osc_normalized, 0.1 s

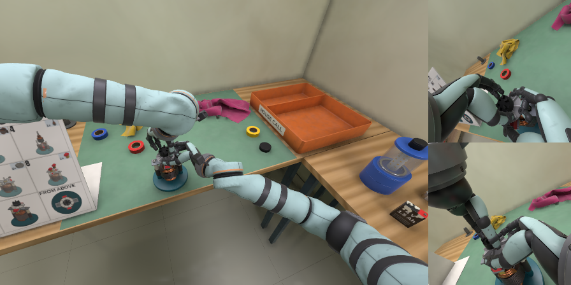R 546 86 116, 10 96 -26, 99 -11 0, 28, tips 12 11 104, 13 66 106, 5 37 61. L 549 94 134, 1 0 -100, -65 -76 0, 40, tips 13 -13 104, 19 -66 106, 5 -66 105. Base. Camera 175 -10 507, 72 -8 -69, -10 -100 2

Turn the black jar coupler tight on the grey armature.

[0.000, 0.000, 0.000, 0.000, 0.000, 0.000, 0.38, 0.000, 0.000, 0.000, 0.000, 0.000, 0.000, 0.000, 0.000, 0.000, 0.000, 0.000, 0.000, 0.000, 0.000, 0.000, 0.00, 0.000, 0.000, 0.000, 0.000, 0.000, 0.000, 0.000, 0.000, 0.000, 0.000, 0.000, 0.000]
